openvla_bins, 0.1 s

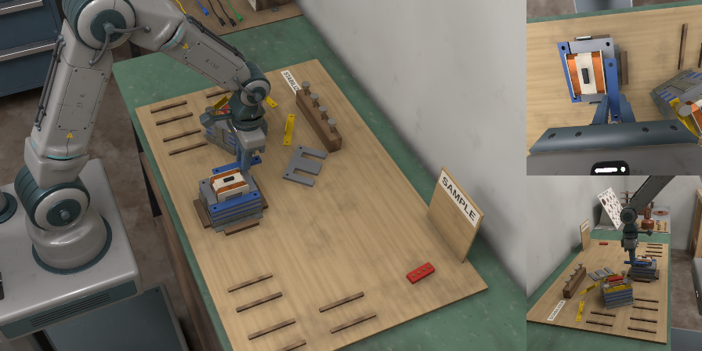R -45 -32 1398, -7 68 73, -38 -70 61, 18. Base. Camera 1138, -1 -66 -76

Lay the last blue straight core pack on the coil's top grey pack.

128 130 130 128 128 128 0 128 128 128
